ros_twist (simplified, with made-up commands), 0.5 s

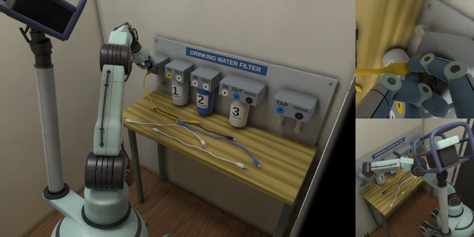R 586 327 201, 48 -13 -87, 85 -18 49, 16, tips 0 28 100, 8 -5 141, -11 2 142. Base. Camera -407 -548 821, 66 47 -58, 57 -82 -1

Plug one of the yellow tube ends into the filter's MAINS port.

twist: {linear: {x: 0.003, y: 0.000, z: 0.001}, angular: {x: 0.00, y: 0.00, z: -0.07}}
gripper: {position: 0.001}
thumb: {thumb_x: 0.000, thumb_y: 0.002, thumb_z: 0.002}
index: {index_x: 0.000, index_y: 0.000, index_z: 0.000}
middle: {middle_x: 0.000, middle_y: 0.000, middle_z: 0.000}
cmd_vel: {linear: {x: 0.000, y: 0.000}, angular: {z: 0.000}}
